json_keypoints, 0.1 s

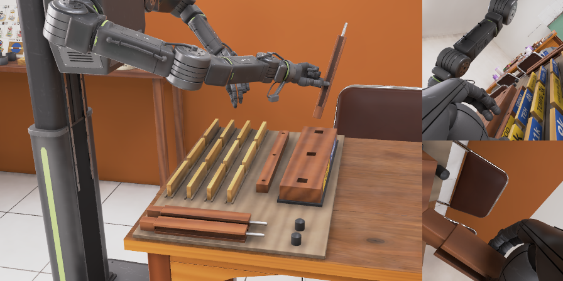R 646 204 966, 97 5 -23, -10 98 -19, 21, tips 7 23 103, 21 57 105, 6 56 104, -8 36 47, -19 36 43. L 373 225 888, 30 -51 -81, -41 70 -59, 30, tips 13 -18 104, 20 -60 105, 5 -61 105, -8 -34 56, -18 -33 50. Base. Camera 828 -1475 1479, -28 88 -38, 96 29 -3
{"right": {"points": [529.3, 197.8, 993.7, 647.9, 184.3, 969.6, 643.8, 224.4, 962.0], "thumb": [7.0, 23.0, 102.9], "index": [20.5, 57.2, 104.9], "middle": [5.6, 56.0, 104.2], "ring": [-8.2, 35.6, 46.8], "little": [-18.5, 35.6, 42.5]}, "left": {"points": [337.4, 286.8, 985.1, 362.7, 242.7, 873.6, 383.0, 208.3, 902.8], "thumb": [12.8, -18.5, 104.1], "index": [19.8, -60.4, 105.4], "middle": [5.2, -60.8, 104.9], "ring": [-8.5, -33.8, 55.5], "little": [-18.1, -33.3, 50.0]}, "base": [0.0, 0.0, 0.000]}

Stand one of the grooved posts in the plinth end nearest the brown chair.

{"right": {"points": [525.1, 194.6, 967.5, 642.9, 185.9, 942.5, 641.2, 211.8, 939.3], "thumb": [9.8, 42.8, 96.3], "index": [18.7, 47.5, 102.2], "middle": [4.7, 47.3, 101.5], "ring": [-8.3, 35.3, 47.0], "little": [-18.2, 35.6, 42.5]}, "left": {"points": [337.5, 286.6, 985.1, 362.8, 242.8, 873.4, 383.2, 208.0, 902.9], "thumb": [12.4, -18.0, 104.2], "index": [19.8, -60.7, 104.9], "middle": [5.2, -61.1, 105.0], "ring": [-8.5, -33.8, 55.8], "little": [-17.7, -33.5, 50.1]}, "base": [0.0, -0.1, -0.001]}
